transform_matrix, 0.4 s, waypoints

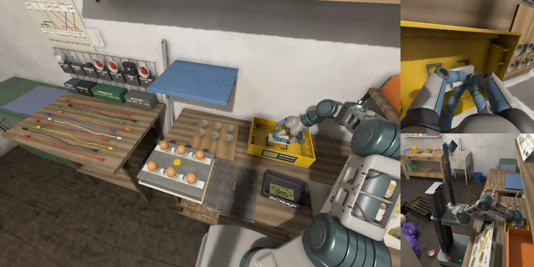R 653 -30 930, 13 44 -89, 64 64 41, 8, tips 0 -18 156, 10 0 157, 0 9 157, -18 0 157. Base. Head 18 48. Camera 15 187 1547, 64 21 -74, 31 -95 0
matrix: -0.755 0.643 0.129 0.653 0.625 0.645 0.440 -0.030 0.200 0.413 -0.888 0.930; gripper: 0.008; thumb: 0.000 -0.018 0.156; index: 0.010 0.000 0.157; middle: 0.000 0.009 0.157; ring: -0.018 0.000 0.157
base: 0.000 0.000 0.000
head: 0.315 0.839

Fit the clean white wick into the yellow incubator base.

matrix: -0.753 0.644 0.134 0.657 0.629 0.644 0.435 -0.039 0.194 0.412 -0.890 0.918; gripper: 0.000; thumb: 0.000 -0.009 0.152; index: -0.005 0.000 0.148; middle: 0.000 -0.006 0.148; ring: -0.004 0.000 0.150
head: 0.312 0.838
